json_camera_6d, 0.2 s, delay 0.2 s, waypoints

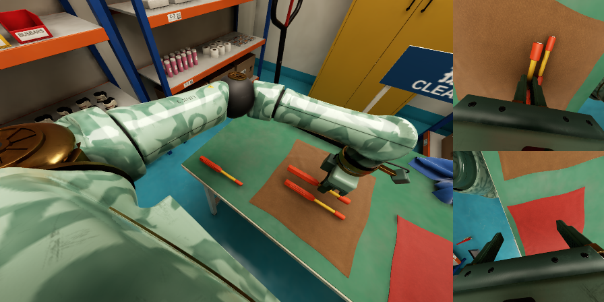R 406 235 216, 0 61 80, 63 -62 47, 110. L 283 104 439, 0 60 80, -63 62 -47, 9. Base. Head 40 53. Camera 1266, 0 -61 -80
{"right": {"position": [0.406, 0.235, 0.216], "rotation": [-0.775, -0.501, 0.385, 0.632, -0.617, 0.468], "gripper": 0.110}, "left": {"position": [0.283, 0.104, 0.439], "rotation": [0.778, 0.501, -0.379, -0.628, 0.620, -0.469], "gripper": 0.009}, "base": [0.000, 0.000, 0.000], "head": [0.693, 0.920]}

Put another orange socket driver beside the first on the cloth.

{"right": {"position": [0.406, 0.235, 0.215], "rotation": [-0.772, -0.509, 0.381, 0.636, -0.622, 0.458], "gripper": 0.110}, "left": {"position": [0.295, 0.120, 0.439], "rotation": [0.777, 0.499, -0.384, -0.630, 0.616, -0.473], "gripper": 0.000}, "base": [0.000, 0.000, -0.001], "head": [0.693, 0.920]}
